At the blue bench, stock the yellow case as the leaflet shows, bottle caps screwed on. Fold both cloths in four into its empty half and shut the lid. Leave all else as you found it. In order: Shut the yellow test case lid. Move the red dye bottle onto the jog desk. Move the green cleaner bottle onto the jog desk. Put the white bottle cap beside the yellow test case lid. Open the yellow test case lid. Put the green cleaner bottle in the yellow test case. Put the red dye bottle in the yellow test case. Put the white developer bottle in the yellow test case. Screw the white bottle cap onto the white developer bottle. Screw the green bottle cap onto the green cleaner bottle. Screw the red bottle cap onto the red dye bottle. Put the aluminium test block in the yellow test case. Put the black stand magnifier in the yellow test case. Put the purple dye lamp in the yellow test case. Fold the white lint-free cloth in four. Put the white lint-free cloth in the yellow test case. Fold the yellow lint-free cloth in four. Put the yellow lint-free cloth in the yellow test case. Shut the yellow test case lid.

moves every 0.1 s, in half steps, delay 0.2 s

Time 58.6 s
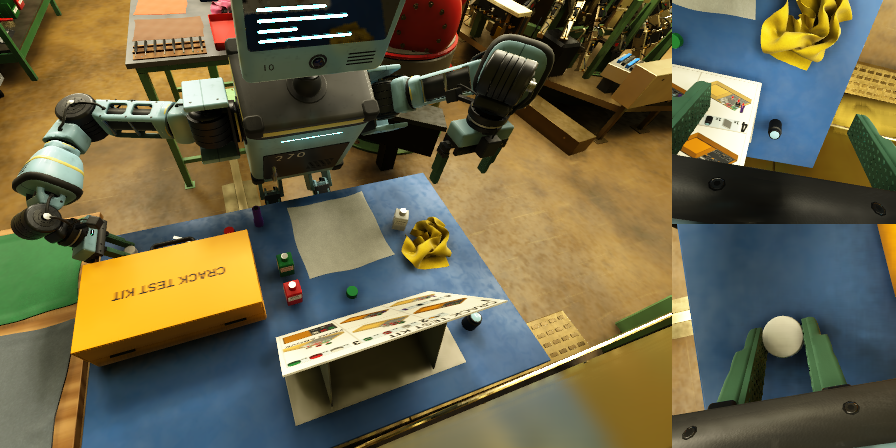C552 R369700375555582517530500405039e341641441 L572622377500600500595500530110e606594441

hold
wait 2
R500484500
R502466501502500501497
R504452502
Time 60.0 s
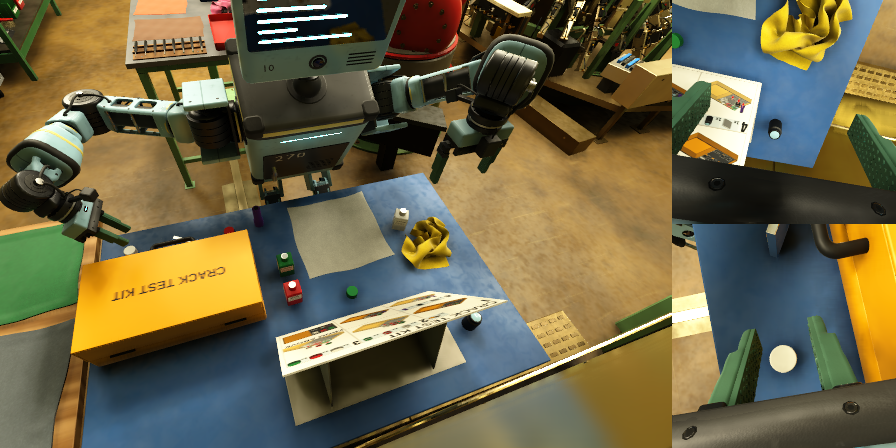C552 R376681375555584502529483406038e342642452 L572622377500600500595500530110e606594441

R537490497470504499497
R537490497468504498500
R537492497469502497500
R540500494470502497500
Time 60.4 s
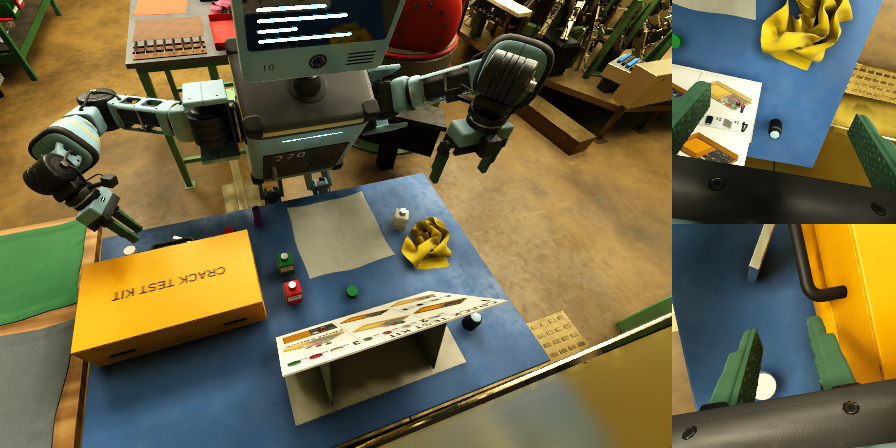C552 R384678374555581481527461412035e345647461 L572622377500600500595500530110e606594441

R545510488472502498500
R545524483483500499500e505520504
R540534481492500498497e498512486
R528534482e495504482
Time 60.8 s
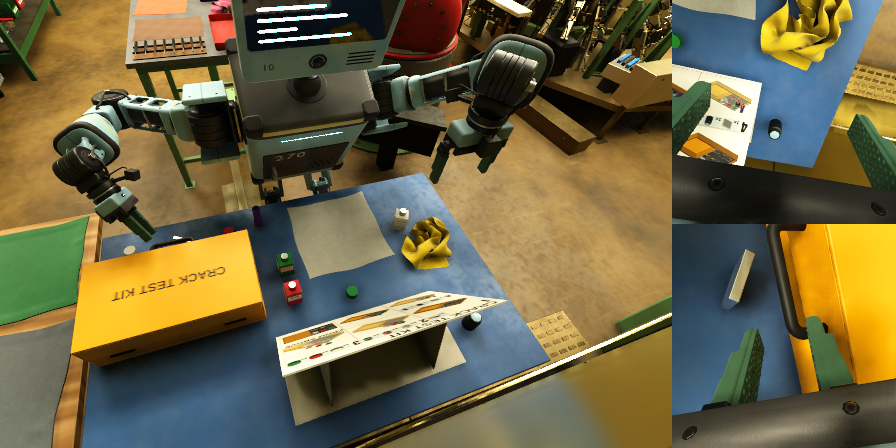C552 R395681372556574463525443422035e347652466 L572622377500600500595500530110e606594441

R519526487e495502482
R510514493
hold
hold
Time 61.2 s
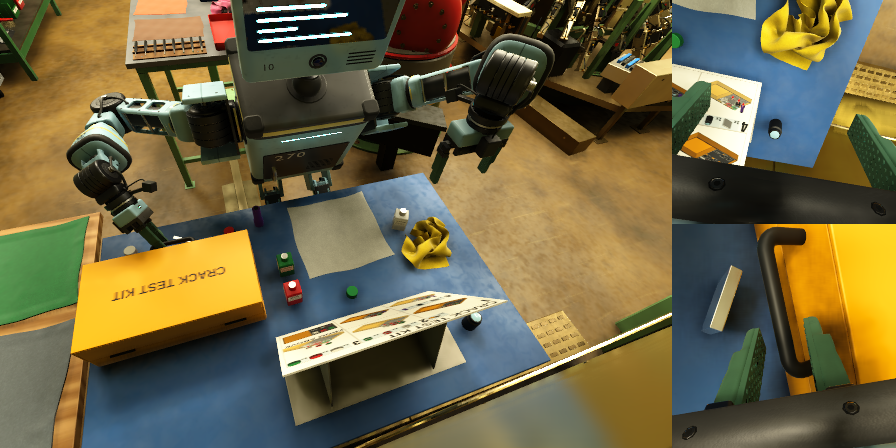C552 R400686369556573462524442423032e346653463 L572622377500600500595500530110e606594441

hold
hold
R500500500500500500497
hold
R500500500500500500497
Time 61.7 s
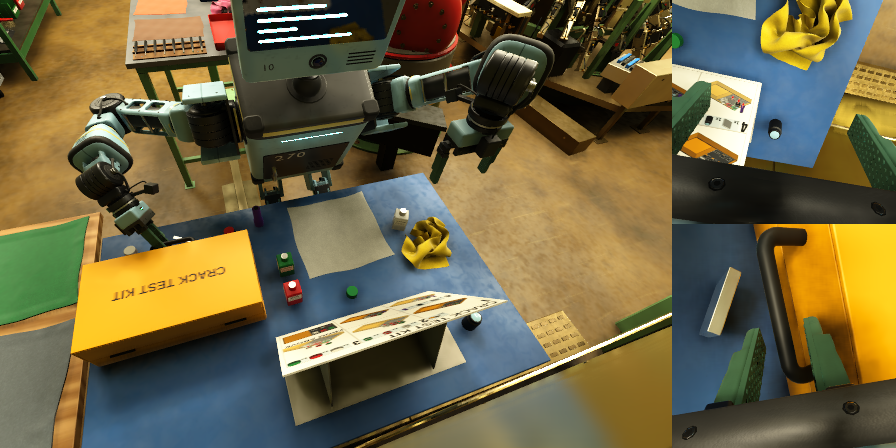C552 R399686369556573462524441423029e346653463 L572622377500600500595500530110e606594441

hold
R500500500500500500497
hold
R500500500500500500497
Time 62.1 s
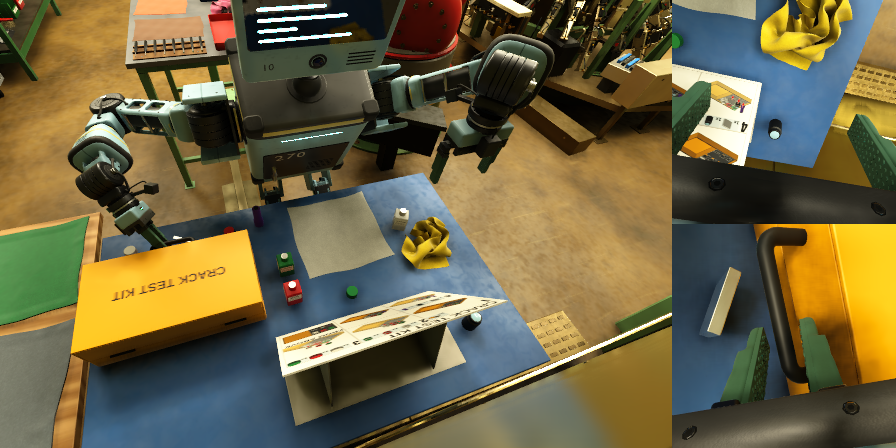C552 R399686369556573462524441423023e346653463 L572622377500600500595500530110e606594441

hold
R500500500500500500497
hold
R500500500500500500497
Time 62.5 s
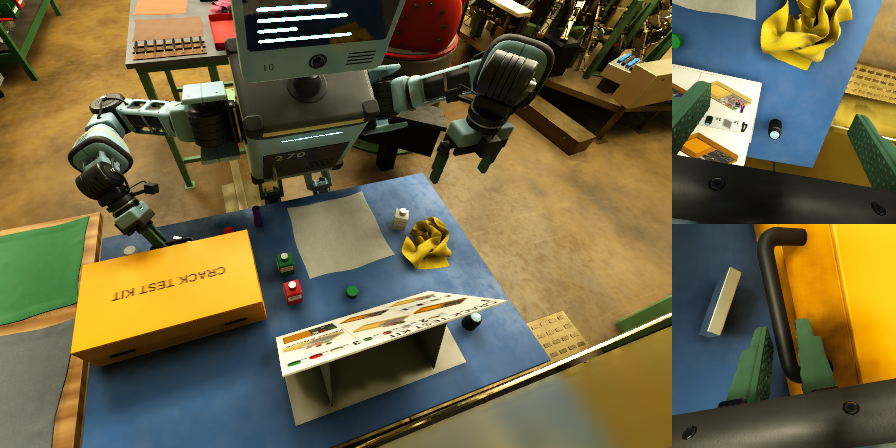C552 R399686369556573462524441423017e346653463 L572622377500600500595500530110e606594441

hold
R501500503500500500497
hold
R501502503502500501497
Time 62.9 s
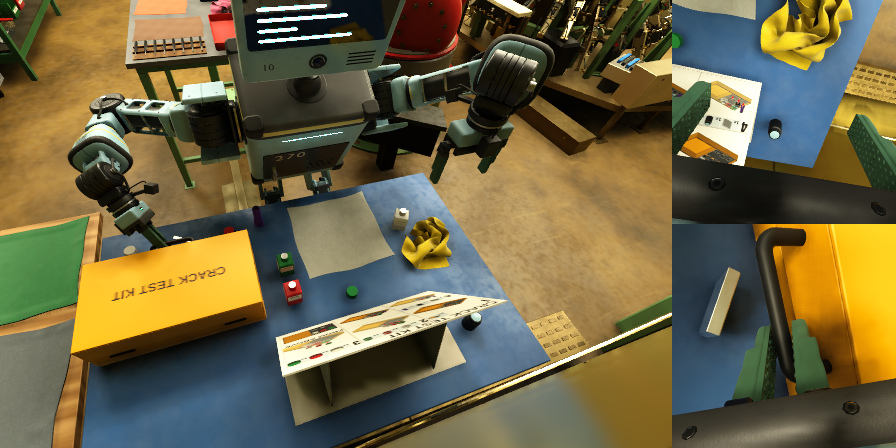C552 R400686368556573462524441423012e346653463 L572622377500600500595500530110e606594441

hold
hold
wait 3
R502488501
R503472499503500499500
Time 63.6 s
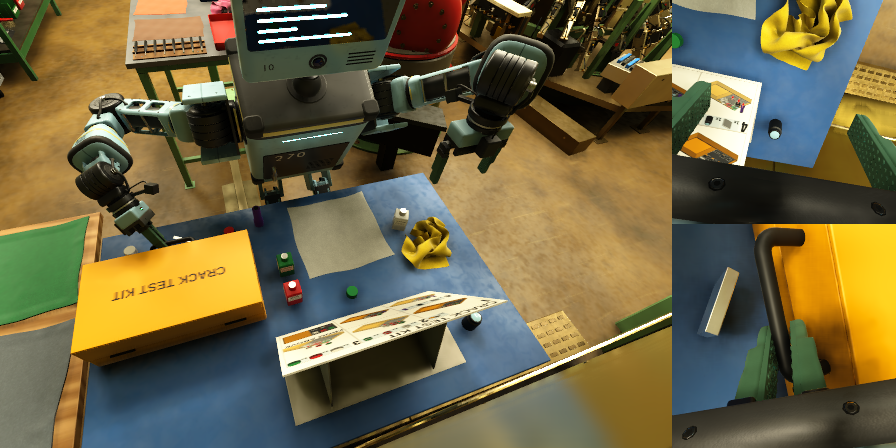C552 R400686368556574462525442423012e346653463 L572622377500600500595500530110e606594441

R503456495504500500500
R504446491504500500500
R505444485504502500500e489492462
R506446483504502500500
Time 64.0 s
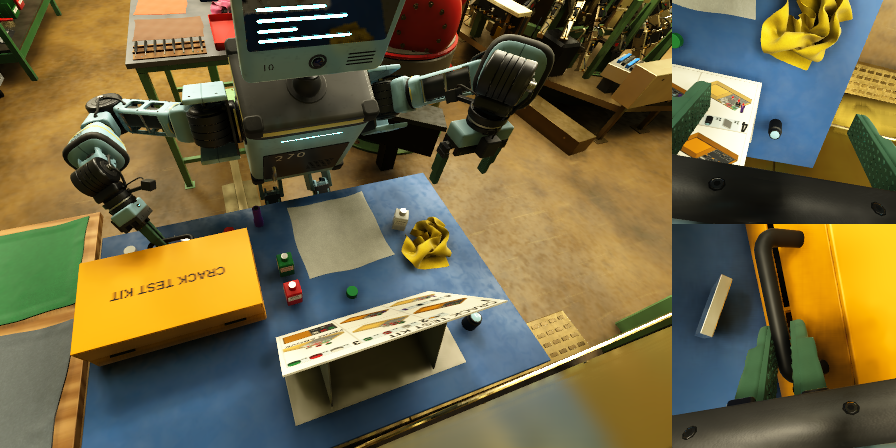C552 R400678367556575465526444421012e344650458 L572622377500600500595500530110e606594441

R507446479504502502500
R507448475504502502500
R508450473503502499500
R509452471503502499500
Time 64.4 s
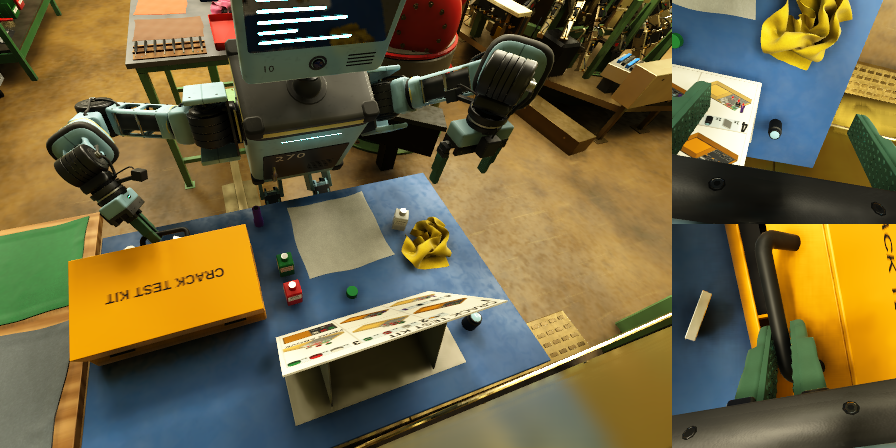C552 R401666363555577468526448419012e342647448 L572622377500600500595500530110e606594441

R511454467504500502500
R510456465504502502500
R511458461504502502500
R512460459504502502500
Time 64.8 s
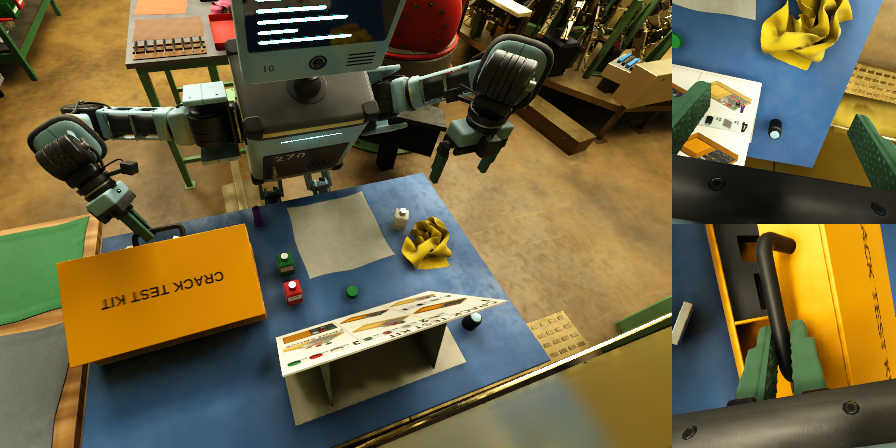C552 R403657358554579471527451417012e340643436 L572622377500600500595500530110e606594441

R513462458504502500500
R514464456504502500500
R515466454504500502500
R515470454504500502500
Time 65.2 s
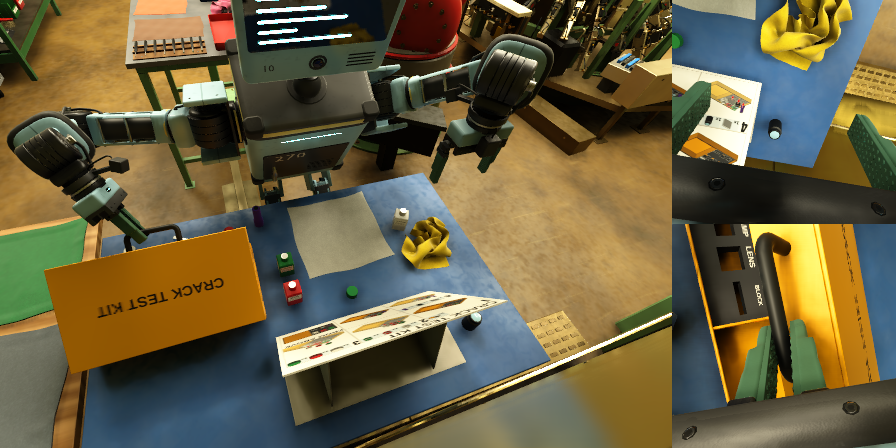C552 R406647350553580474527454415012e342639422 L572622377500600500595500530110e606594440

R515472452504502502500
R514474449504502502500
R514476449504502502500
R515480448504502502500
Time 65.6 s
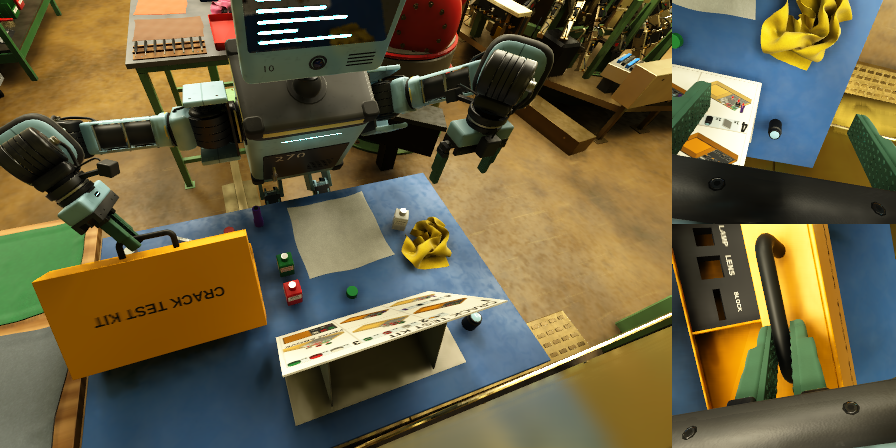C552 R409640340552582477528458414012e346635407 L572622377500600500595500530110e606594440

R515482448504500502500e529482447
R517484448504500502500e529476452
R516486446504502502500e529482452
R516490446504500502500e533484451
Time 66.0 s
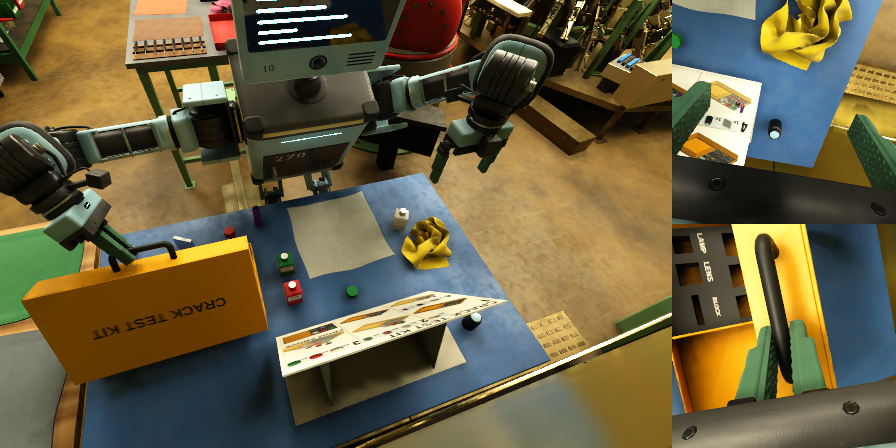C552 R412635330551583480528461412012e352631395 L572621377500600500595500530110e606593441

R516492446504500502500
R516494446504500502500
R516498446504500502500
R518500447504500502500
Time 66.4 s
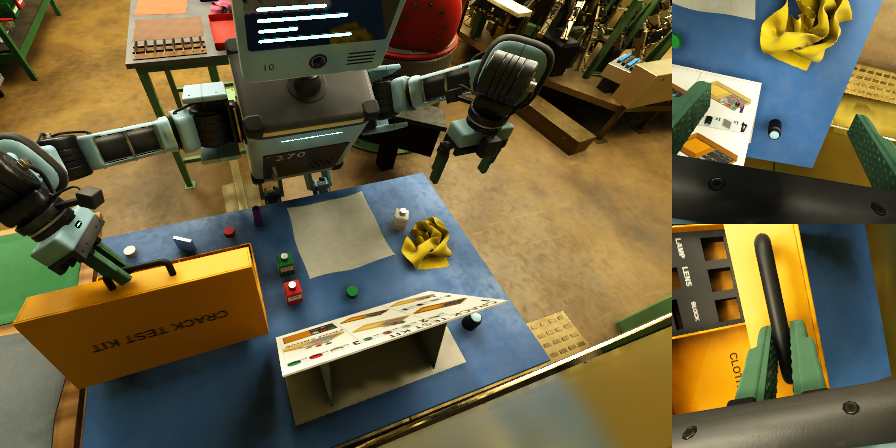C552 R416633316550585483529465411012e360628384 L572622377500600500595500530110e606594441

R518502447504500502500
R517504448504500502500
R517508448504500502500
R517508448504500502500
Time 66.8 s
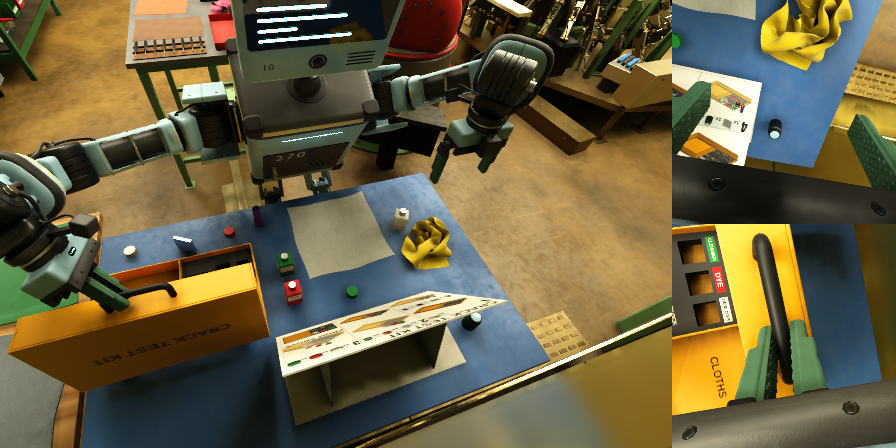C552 R420633305549586486529469409012e369625374 L572622377500600500595500530110e606594441

R513508458
R509506471502500501500
R504502486
R502500496
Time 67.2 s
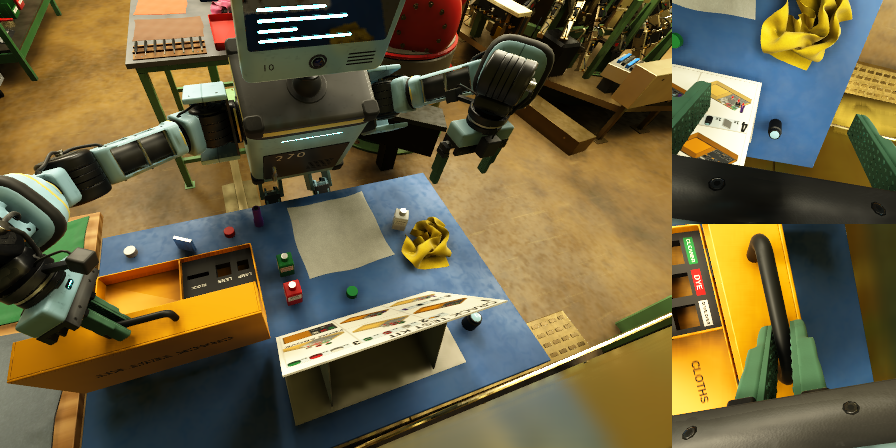C552 R423635296548587489529472408012e378623368 L572622377500600500595500530110e606594441

hold
hold
R501500498
R503500495
R504500491
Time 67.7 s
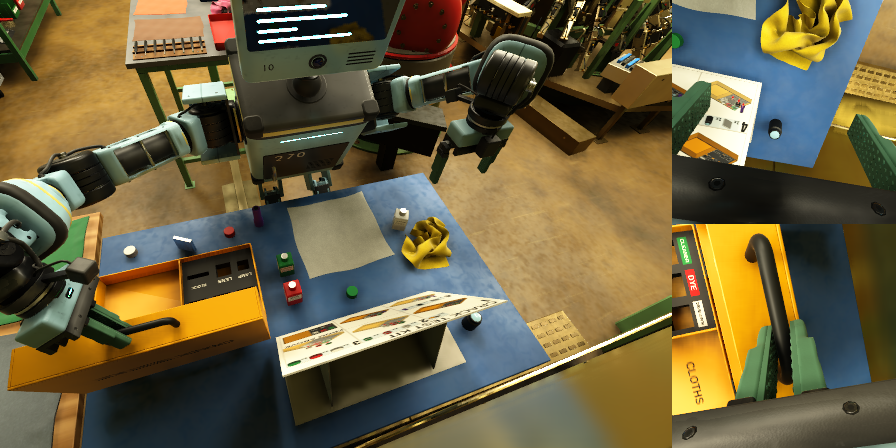C552 R423635295548587489529472408012e379623367 L572622377500600500595500530110e606594441

R505500489
R505500489500498500500
R505500489
R504500491
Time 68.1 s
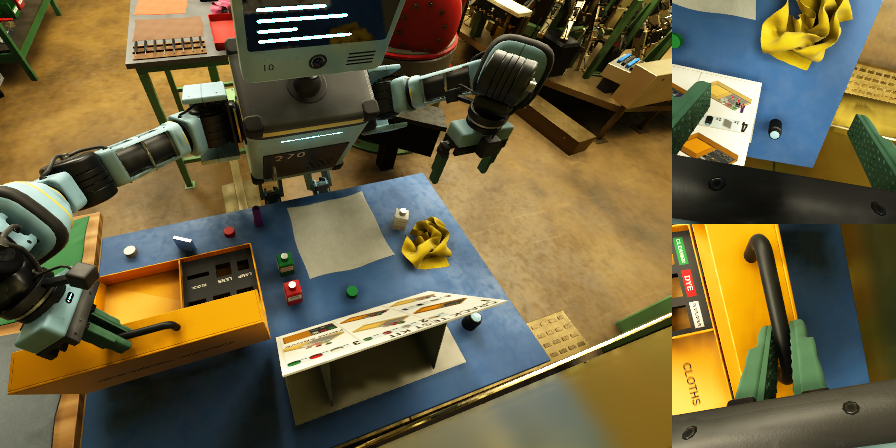C552 R424635293548587489529473408012e382622366 L572622377500600500595500530110e606594441

R504500491500500500500
R504500491
R504500491
R504500491501498498500
